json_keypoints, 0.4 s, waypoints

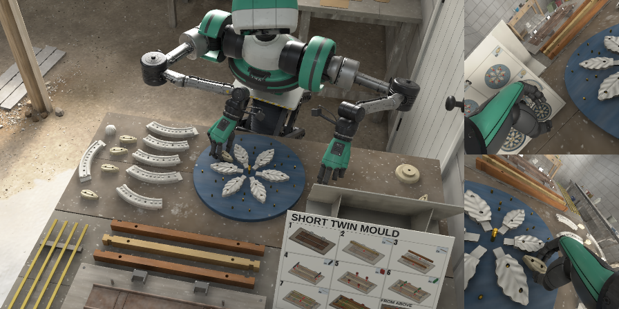R 458 11 34, 2 1 -100, 96 -28 2, 24, tips 16 27 124, 24 66 125, 6 66 125, -10 43 56, -22 42 51. L 471 377 112, -1 -1 -100, -100 0 1, 39, tips 15 -20 125, 24 -74 126, 6 -74 126, -10 -41 66, -21 -39 60. Base. Camera 1527 523 1309, -62 -28 -73, -42 91 1
{"right": {"points": [455.5, 9.0, 153.6, 437.4, 16.9, 33.3, 479.2, 4.6, 34.1], "thumb": [15.7, 26.9, 123.9], "index": [24.0, 65.5, 125.4], "middle": [6.2, 65.5, 124.8], "ring": [-9.9, 42.8, 55.9], "little": [-22.0, 42.3, 50.8]}, "left": {"points": [472.2, 377.4, 231.9, 442.1, 376.7, 112.1, 500.9, 376.9, 111.7], "thumb": [15.4, -19.7, 124.5], "index": [23.8, -73.5, 125.7], "middle": [5.9, -73.6, 125.5], "ring": [-9.9, -40.5, 66.2], "little": [-21.2, -39.5, 59.7]}, "base": [0.0, 0.0, 0.000]}

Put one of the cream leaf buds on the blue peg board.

{"right": {"points": [455.2, 9.6, 151.0, 444.2, 15.5, 30.8, 471.8, 7.4, 31.3], "thumb": [16.9, 32.9, 122.9], "index": [23.0, 62.6, 124.4], "middle": [6.2, 62.5, 123.8], "ring": [-10.0, 43.2, 55.9], "little": [-21.7, 42.3, 50.7]}, "left": {"points": [472.3, 377.6, 231.8, 442.0, 376.8, 112.0, 501.1, 377.0, 111.6], "thumb": [15.5, -19.8, 124.5], "index": [23.7, -73.5, 125.7], "middle": [5.9, -73.8, 125.6], "ring": [-9.9, -40.5, 66.3], "little": [-21.0, -39.5, 59.7]}, "base": [-0.1, 0.0, 0.000]}
